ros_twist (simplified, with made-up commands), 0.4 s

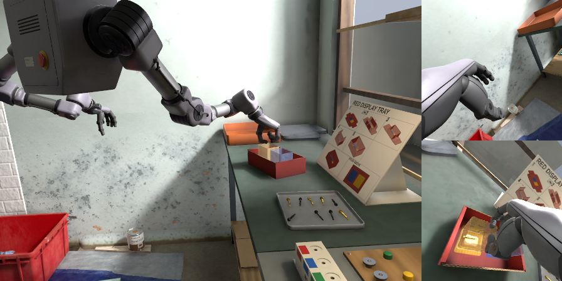R 682 -245 98, 0 0 -100, 71 -70 0, 5, tips 15 32 108, 22 61 109, 5 43 74, -11 40 66, -27 38 59. L 350 411 170, 22 9 -97, -91 -34 -24, 70, tips 15 -4 124, 24 -89 125, 5 -89 125, -15 -90 122, -37 -90 109. Base. Camera -450 -877 450, 74 62 -25, 63 -77 -5

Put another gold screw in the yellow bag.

right_twist: {linear: {x: -0.152, y: -0.174, z: 0.013}, angular: {x: 0.00, y: -0.01, z: -0.16}}
right_gripper: {position: 0.005}
right_thumb: {thumb_x: 0.000, thumb_y: 0.000, thumb_z: 0.000}
right_index: {index_x: 0.000, index_y: 0.000, index_z: 0.000}
right_middle: {middle_x: 0.000, middle_y: 0.000, middle_z: 0.000}
right_ring: {ring_x: 0.000, ring_y: 0.000, ring_z: 0.000}
right_little: {little_x: 0.000, little_y: 0.000, little_z: 0.000}
left_twist: {linear: {x: 0.000, y: 0.000, z: 0.000}, angular: {x: 0.00, y: 0.00, z: 0.00}}
left_gripper: {position: 0.070}
left_thumb: {thumb_x: 0.000, thumb_y: 0.000, thumb_z: 0.000}
left_index: {index_x: 0.000, index_y: 0.000, index_z: 0.000}
left_middle: {middle_x: 0.000, middle_y: 0.000, middle_z: 0.000}
left_ring: {ring_x: 0.000, ring_y: 0.000, ring_z: 0.000}
left_little: {little_x: 0.000, little_y: 0.000, little_z: 0.000}
cmd_vel: {linear: {x: 0.000, y: 0.000}, angular: {z: 0.000}}
